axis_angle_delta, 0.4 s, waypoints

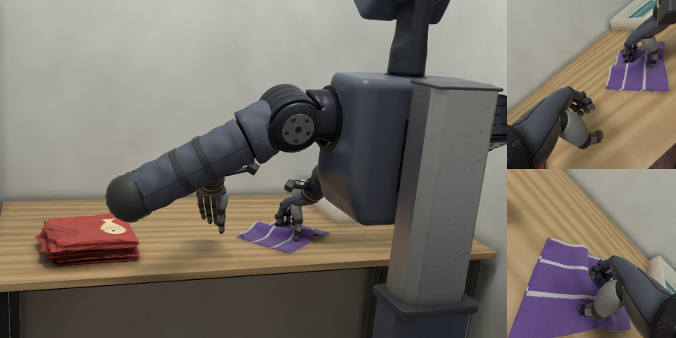R 543 3 15, 0 4 -100, 96 27 1, 59, tips 17 10 124, 21 83 125, 4 85 125, -12 78 122, -28 80 109. L 455 232 82, 0 -14 -99, -98 21 -3, 43, tips 15 -18 124, 21 -76 125, 4 -76 125, -12 -77 121, -28 -78 109. Base. Camera -979 650 610, 92 -32 -24, -31 -95 7

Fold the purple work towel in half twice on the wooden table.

right position: -1.2 -0.4 -0.4; rotation: 0.01 -0.01 1.00 10.4; gripper: 5.7; thumb: -0.2 0.0 0.0; index: 0.0 -0.2 0.0; middle: 0.0 -0.2 0.0; ring: 0.0 -0.2 0.0; little: 0.0 -0.2 0.0
left position: 0.1 0.0 0.0; rotation: -0.71 -0.48 0.52 0.1; thumb: 0.0 0.0 0.0; index: 0.0 0.0 0.0; middle: 0.0 0.0 0.0; ring: 0.0 0.0 0.0; little: 0.0 0.0 0.0
base: 0.0 0.0 0.0
